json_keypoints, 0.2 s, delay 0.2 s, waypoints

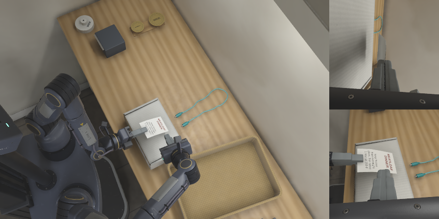R 499 -73 230, -1 79 -62, 100 1 0, 0. L 430 12 162, 95 9 -29, 29 2 96, 0. Base. Camera 305 -428 1571, 16 33 -93, 92 -38 2
{"right": {"points": [499.7, -167.2, 303.9, 489.0, -72.9, 229.8, 509.0, -72.7, 229.9]}, "left": {"points": [315.4, 1.2, 197.7, 432.5, 12.5, 172.0, 426.7, 12.0, 152.8]}, "base": [0.0, 0.0, 0.000]}

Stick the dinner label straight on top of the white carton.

{"right": {"points": [502.6, -110.2, 278.6, 497.6, -33.6, 185.9, 517.5, -35.2, 185.6]}, "left": {"points": [316.0, 1.9, 165.3, 433.1, 13.1, 139.5, 427.2, 12.6, 120.3]}, "base": [0.1, 0.1, 0.000]}
